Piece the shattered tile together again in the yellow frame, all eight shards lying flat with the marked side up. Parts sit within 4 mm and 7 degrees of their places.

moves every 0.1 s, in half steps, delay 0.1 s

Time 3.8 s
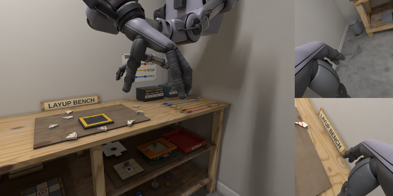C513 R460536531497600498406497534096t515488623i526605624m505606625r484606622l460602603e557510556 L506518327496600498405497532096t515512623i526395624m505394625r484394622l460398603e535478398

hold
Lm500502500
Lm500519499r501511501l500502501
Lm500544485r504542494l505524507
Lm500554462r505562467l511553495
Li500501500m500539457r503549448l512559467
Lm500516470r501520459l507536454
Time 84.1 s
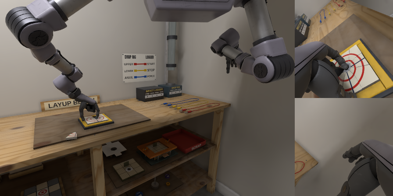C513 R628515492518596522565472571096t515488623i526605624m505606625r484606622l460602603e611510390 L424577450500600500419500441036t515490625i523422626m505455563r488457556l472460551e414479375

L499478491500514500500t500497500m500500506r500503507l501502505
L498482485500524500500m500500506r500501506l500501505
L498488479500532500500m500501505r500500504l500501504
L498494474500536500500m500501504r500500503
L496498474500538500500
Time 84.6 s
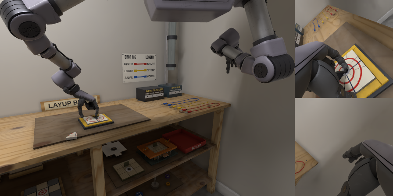C513 R628515491518596522565472571096t515488623i526605624m505606625r484606622l460602603e611510390 L424573446500600500409500459034t515487625i523420626m505457572r489460565l473463559e410473377

L496500474499536497500
L496500474498536499500
L498500474500536500500
L498500474500536500500
L496500474498534499500
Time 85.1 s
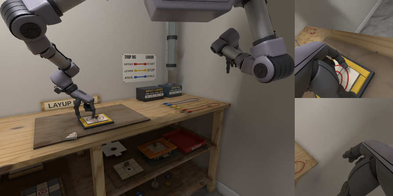C513 R628515492518596522565472571096t515488623i526605624m505606625r484606622l460602603e611511390 L423573439501600500400501493033t515487625i523420626m505457574r489460566l473463559e410475378

L498500474498534499500
L498500474500536500500
L498500474500536500500
L498500474500536500500
L498500474498536499500
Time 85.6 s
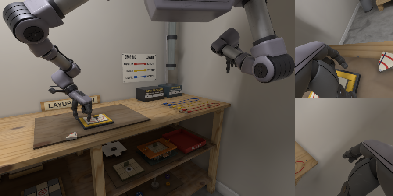C513 R628515492518596522565472571096t515488623i526605624m505606625r484606622l460602603e611511390 L422573431501600500404501527033t515487625i523420626m505457574r489460566l473463559e412477378

L496500472498536499500
L496500474500536500500
L498500472500536500500
L498502472500536500500
L496502474497536501500
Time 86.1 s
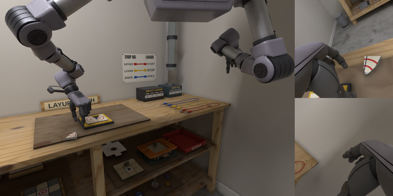C513 R628515492518596522565472571096t515488623i526605624m505606625r484606622l460602603e611511390 L422573424501600500419501558033t515487625i523420626m505457574r489460566l473463559e415480376

L498500474497536501500
L500500475500534500500
L498500474500534500500
L496502474500536500500
L498504474500536500500
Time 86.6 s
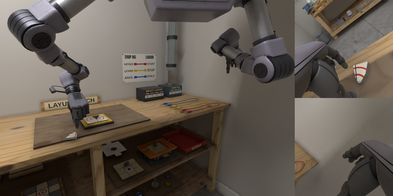C513 R628515491518596522565472571096t515488623i526605624m505606625r484606622l460602603e611511390 L421573417501600499443501582033t515487625i523420626m505457574r489460566l473463559e420484372

L498506474499536502500
L499508477499534502500
L499508483498524499500
L497506489498514499500
L497504495499508502500
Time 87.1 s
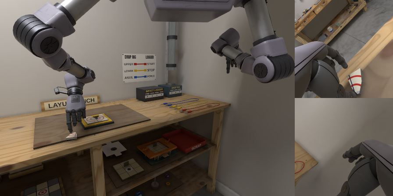C513 R628515491518596522565472571096t515488623i526605624m505606625r484606622l460602603e611511390 L420575411501600498469502595033t515487625i523420626m505457574r489460566l473463559e426488368

hold
hold
hold
L502510501t500504500i500496500
L502522501t500505500i500495500
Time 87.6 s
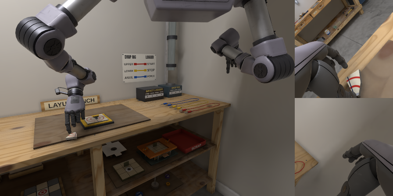C513 R628515491518596522565472571096t515488623i526605624m505606625r484606622l460602603e611510390 L420575410500600498471502596034t515487625i523420626m505457574r489460566l473463559e428490368

L501528503
L501528503500498500500
L502522501
L500514500
L500508500
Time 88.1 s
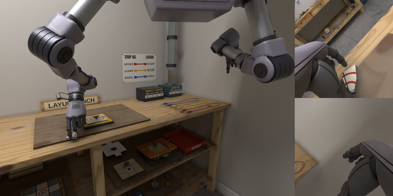C513 R628515492518596522565472571096t515488623i526605624m505606625r484606622l460602603e611511390 L420582411501600498470502595040t515492625i524415626m505457574r489460566l473463559e434495370

hold
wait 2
Lt500497500i500503500
Lt500495500i499504500
Li499504500
Lt500497500i499505500
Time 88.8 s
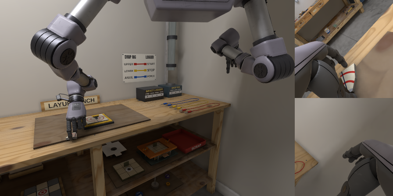C513 R628515492518596522565472571096t515488623i526605624m505606625r484606622l460602603e611510390 L420582411500600498470502595036t515488625i524419626m505457574r489460566l473463559e434496370

Lt500498500i499505500
Lt500498500i499505500
Lt500497500i499506500
Lt501498500i500503500
Lt501493499i500507498m500500499r500500498l500499499
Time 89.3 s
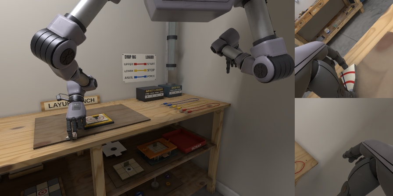C513 R628515492518596522565472571096t515488623i526605624m505606625r484606622l460602603e611510390 L420582411500600498470502595031t515487625i523424626m505457574r489460566l473463559e434496370

Lt501489499i499510498m500500497r500500497l500500497
L500494500i499510498r500500497
L500482500t501487498i499512498m500500497r500500497l500500498
L498468506500498500500m500500497r500500497l500500498
L500458515501492498500m500500497r500500497l500500498
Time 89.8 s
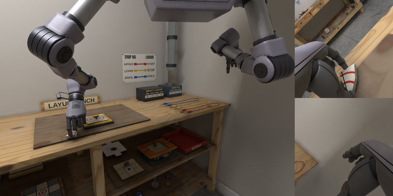C513 R628515491518596522565472571096t515488623i526605624m505606625r484606622l460602603e611510390 L420579411500600498469502595029t514485624i523425626m505457569r489460561l473462556e431493369

L505458537503482499500t502488499m500500497r500499497l500500498
L509470566502472501500
L511482592500466500500m500500497r500499498l500499498
L511492604501462498500
L512500607503462499500m500499497r500499498l500499498
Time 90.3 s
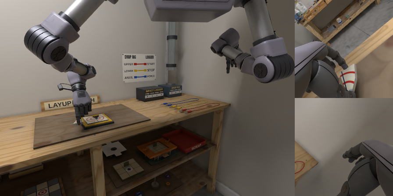C513 R628515492518596522565472571096t515488623i526605624m505606625r484606622l460602603e611511390 L422571430501600499445501584029t514485624i523425626m505457565r488459557l473462553e426494381

L514504607502464501500
L513508605502464501500
L512510602504462501500m500499499r500499499l500499499
L509510585503462503500
L506508554501464503500
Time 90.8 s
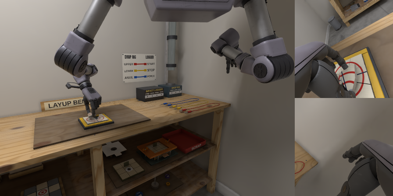C513 R628515492518596522565472571096t515488623i526605624m505606625r484606622l460602603e610511390 L426574458500600501419499559030t514485624i523425626m505455563r488457556l472461551e433504403

L504506526502458501500
L501502509502444501500
L498500499503428499500
L499500497503414499500
L499500497503406499500
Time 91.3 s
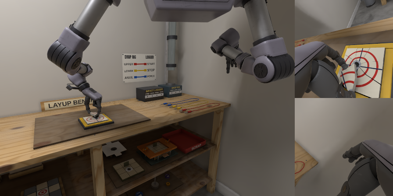C513 R628515492518596522565472571096t515488623i526605624m505606625r484606622l460602603e611510390 L426575462498600501400498504030t514485624i523425626m505455563r488457555l472460551e425497395

L501498498503402497500
L501498498503404497500
L501500498503402499500
L501500496503406499500
L503500497503412499500
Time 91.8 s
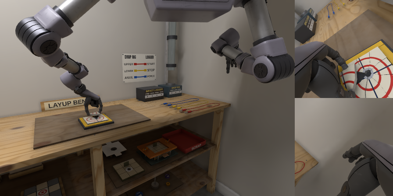C513 R628515491518596522565472571096t515488623i526605624m505606625r484606622l460602603e611510390 L426575462499600500436499423030t514485624i523425626m505455563r488457555l472460551e419486375

L503498499504412499500
L504498499504412499500
L504498499503412499500
L503500499502408501500t503488499l500499500
L503500499502410501500
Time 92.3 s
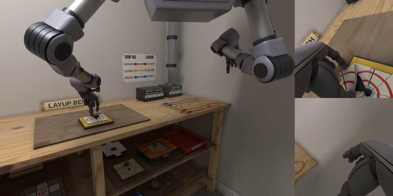C513 R628515491518596522565472571096t515488623i526605624m505606625r484606622l460602603e611511390 L426574462500600501516501401030t514485624i523425626m505455563r488457555l472460551e440495363

L502498501502424501500
L500498500501444503500
L500500500501470503500
L501500498
hold
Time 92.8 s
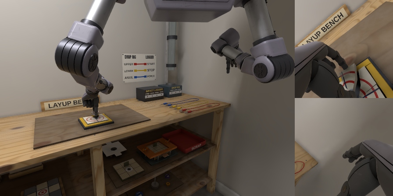C513 R628515492518596522565472571096t515488623i526605624m505606625r484606622l460602603e611511390 L426574462499600502557502418030t515485625i523425626m505455563r488457555l472460551e453502364

hold
hold
L500506500498500499500
L501510498498498499500
L501510498498498499500
L500510500496498499500
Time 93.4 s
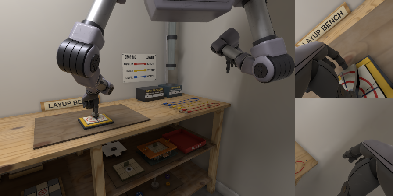C513 R628515491518596522565472571096t515488623i526605624m505606625r484606622l460602603e611510390 L426576461500600501557501418030t515485625i523425626m505455563r488457555l472460551e454503364

L499510502494498498500
L501506498496500499500
L502504492
L503502490502500501500
L504502493504500501500
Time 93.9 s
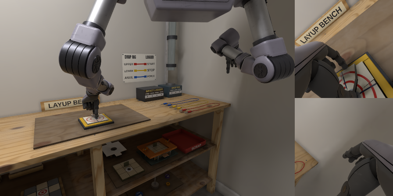C513 R628515492518596522565472571096t515488623i526605624m505606625r484606622l460602603e611510390 L427578460500600499558499418030t515485625i523425626m505455563r488457555l472460551e455503365

L504502495504500501500
L501502498
hold
hold
hold
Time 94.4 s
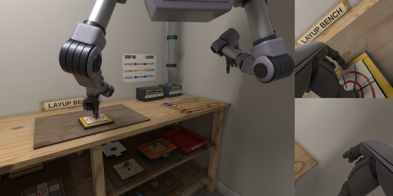C513 R628515492518596522565472571096t515488623i526605624m505606625r484606622l460602603e611510390 L427578460500600500558500418030t515485625i523425626m505455563r488457555l472460551e456503364

Lt500494499i499506499
L501500498t500499500i500501500
Lt500501500i500499500
L500500500
Lt500501500i500499500
L500498500t500502500
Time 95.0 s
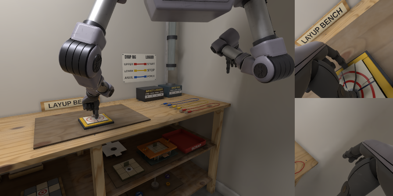C513 R628515492518596522565472571096t515488623i526605624m505606625r484606622l460602603e611510390 L427578460500600500558500418032t515486625i523423626m505455563r488457555l472460551e456503364

L500488500t500503500i500499500
L503476499
L507458490t500499500i500499500m500501504r500502504l500501503
L517440480m500501506r500501505l501502505
L530432465m500500506r500500506l501502506
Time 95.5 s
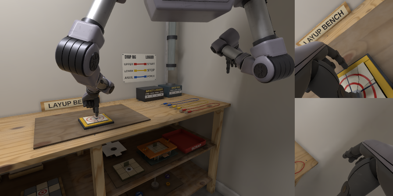C513 R628515492518596522565472571096t515488623i526605624m505606625r484606622l460602603e611510390 L428571458500600500558501418034t515488625i523421626m505456565r488458558l472460553e453499359

L542432453m500500506r500501506l500502505
L548436446m500500505
L546444447m500501504r500501503l500500502
L535460461
L520476475m500500501r500500501
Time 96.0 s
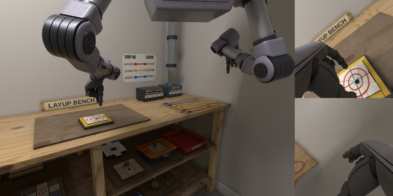C513 R628515491518596522565472571096t515488623i526605624m505606625r484606622l460602603e611510390 L440554445500600500558501418033t515487625i523421626m505457573r489460565l473462559e461489344

L509490490
hold
hold
hold
hold
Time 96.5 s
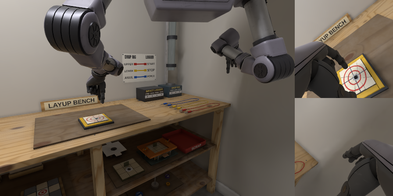C513 R628515492518596522565472571096t515488623i526605624m505606625r484606622l460602603e611510390 L441551443500600500558501418033t515487625i523421626m505456574r489460566l473462559e462488343

hold
hold
hold
hold
hold
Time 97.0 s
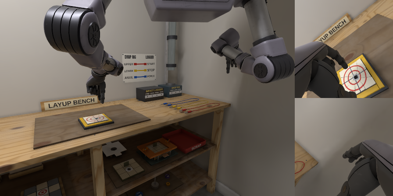C513 R628515492518596522565472571096t515488623i526605624m505606625r484606622l460602603e611510390 L441552443500600500558500418033t515487625i523421626m505456574r489460566l473462559e462488343

done
